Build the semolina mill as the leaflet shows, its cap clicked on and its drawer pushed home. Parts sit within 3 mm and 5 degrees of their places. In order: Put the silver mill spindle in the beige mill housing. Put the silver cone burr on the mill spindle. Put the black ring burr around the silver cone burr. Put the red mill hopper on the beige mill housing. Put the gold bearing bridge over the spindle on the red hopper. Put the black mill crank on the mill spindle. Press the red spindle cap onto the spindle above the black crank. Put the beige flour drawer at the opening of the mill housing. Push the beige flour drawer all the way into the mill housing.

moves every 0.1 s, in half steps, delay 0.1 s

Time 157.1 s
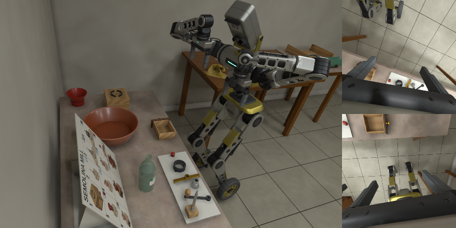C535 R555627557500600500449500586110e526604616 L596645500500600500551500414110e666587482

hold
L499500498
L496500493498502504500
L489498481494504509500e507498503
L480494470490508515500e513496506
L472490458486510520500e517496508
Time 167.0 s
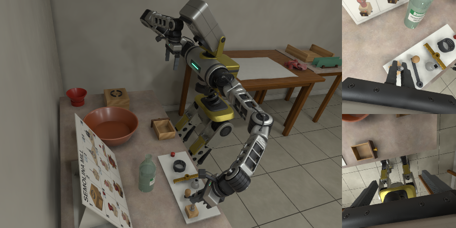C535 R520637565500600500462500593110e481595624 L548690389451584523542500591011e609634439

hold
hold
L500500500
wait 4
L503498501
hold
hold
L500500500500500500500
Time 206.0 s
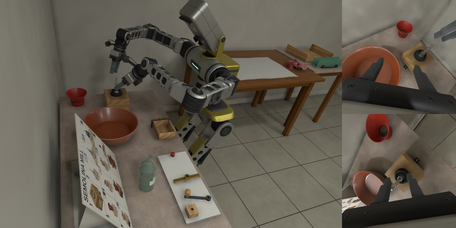C535 R436664572479594474525531592040e481622650 L458654522437572529542500591075e542622453

R400550505486518504500
R403552505485520502500
R404552504484522500500
R414552501482524501500
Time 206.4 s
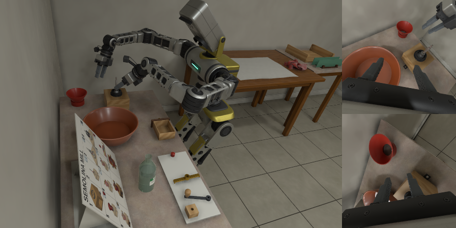C535 R415675574475591468537540584040e478628645 L458653522437572529542501591075e542623453

R431548498480524503500
R449538496480524503500
R468530494481522500500
R483520492486514499500
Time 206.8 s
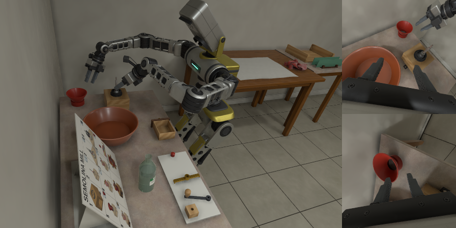C535 R401685574468587462551550570040e476634640 L458653522437572529542501591075e542623453

hold
R498500497498502501500
hold
hold
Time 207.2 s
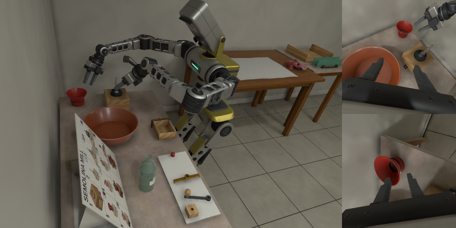C535 R400687573466585459554553565040e476636639 L458653522437572529543500591075e542623453

hold
hold
hold
L497500499
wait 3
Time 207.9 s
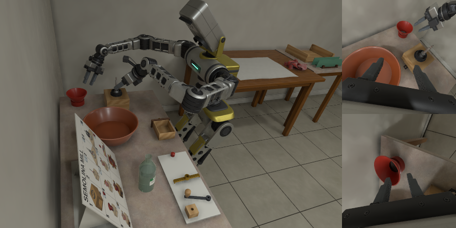C535 R400687573466585459554553565040e476636639 L458653521437572529542500591075e541623453

R497510495
R492522491
R487534487
R484538482
R483540480
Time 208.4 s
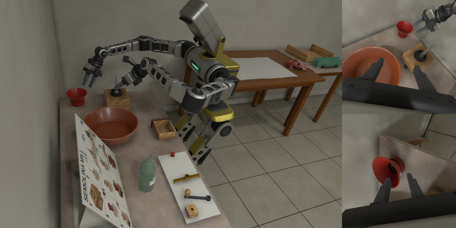C535 R398691571467585459554553566040e475638636 L458653521437572529542500591075e541623453

R486538481
R489532486
R491522489
hold
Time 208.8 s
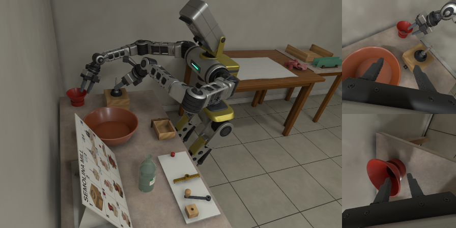C535 R395699567467585459554553566040e473642629 L458653521437572529542500591075e541623453

hold
hold
R500500500500500500460
hold
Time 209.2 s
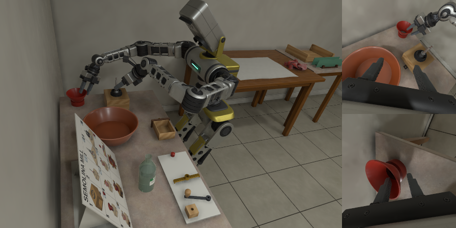C535 R394700567466585459554553565040e473643627 L458653521437572529543500591075e541623453

hold
hold
hold
hold
R500486500
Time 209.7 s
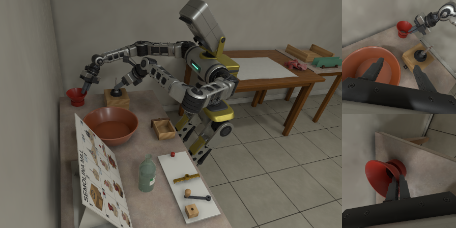C535 R395700567467585459554553566005e473643627 L458653521437572529543500591075e541623453

R500468500
R501444502
R504426502500500500500
R510410501502500499500
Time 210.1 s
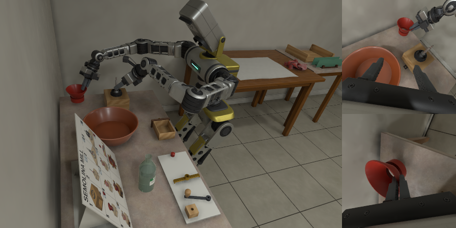C535 R395692567467585459554553566005e473640629 L458653521437572529542500591075e541623453

R519400500503500498500
R529396501503500498500e506442522
R539398499502500496500e507446524
R552406501502500496500
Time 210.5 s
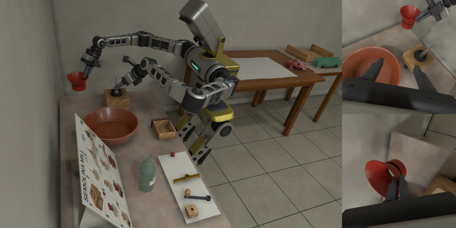C535 R400670567468586461555550567005e473629632 L458653521437572529543500591075e541623453

R564414501
R579426503502500496500
R588436503504500495500
R597450502
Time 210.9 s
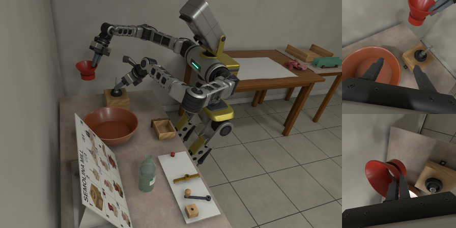C535 R415653568470588463556548568005e476621640 L458654521437572529543500590075e541622453

R602460501501498497500
R607468503501498497500
R606478501502500496500e522486533
R594498501504500495500e519490528
